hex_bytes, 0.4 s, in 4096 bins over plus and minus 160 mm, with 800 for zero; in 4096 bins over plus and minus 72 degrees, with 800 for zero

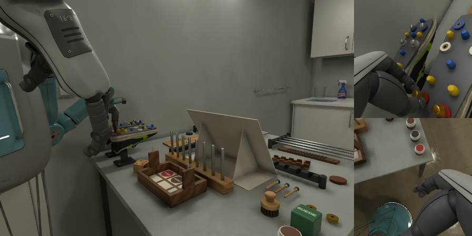R -154 37 264, -58 65 49, 71 70 -9, 96, tips 15 -12 123, 21 106 124, 4 106 125. L -326 224 1008, 0 100 0, 14 0 -99, 3, tips 15 -34 124, 16 -60 125, 6 -45 62. Base. Camera 416, -1 18 98, 100 4 0

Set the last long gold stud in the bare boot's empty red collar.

8008008008008008000008008008008008008008008008007FD80281C7FE7FE8C0FFF800800800800800800800800800800800800
